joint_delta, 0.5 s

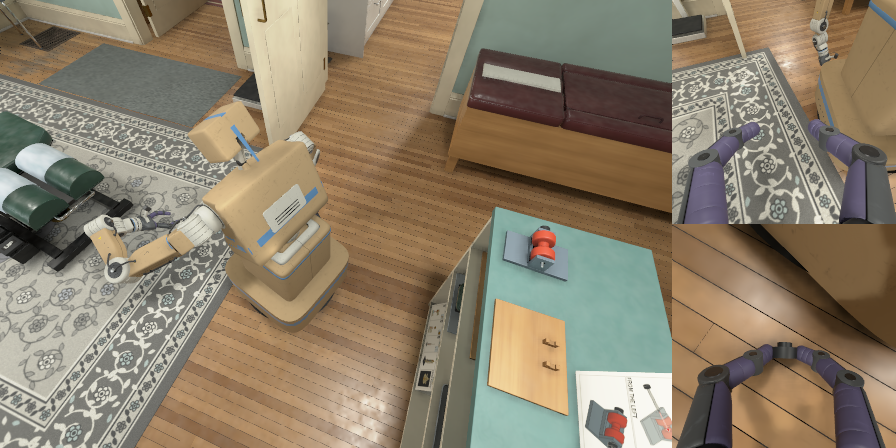R joints 50 37 -115 53 -21 17 65, 123 -334 19, -36 35 -87, 70 72 0, 19, tips 0 -18 145, 0 18 146. L joints 72 60 -35 95 -83 31 119, 441 252 477, -3 -82 -58, -100 3 0, 51, tips 0 34 146, 0 -34 147. Torso joints 13. Base. Camera -642 476 1656, 33 -46 -82, -79 -61 2

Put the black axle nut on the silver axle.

R542577508633471446499485t500524488i500464480 Lt500500500i500500500 B500500500
